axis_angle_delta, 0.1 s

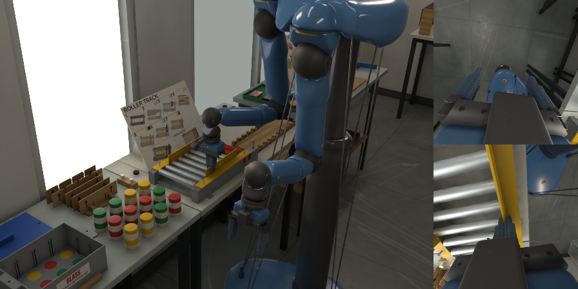R 305 -136 90, 0 0 -100, -69 73 0, 3. L 301 402 148, 13 11 -99, 64 -77 0, 94. Base. Camera 623 1502 1081, -18 -87 -47, -98 19 2

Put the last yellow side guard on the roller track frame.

right position: 0.0 0.0 0.0; rotation: 0.12 0.95 0.28 0.1; gripper: 2.0
left position: 0.0 0.0 0.0
base: 0.0 0.0 0.0
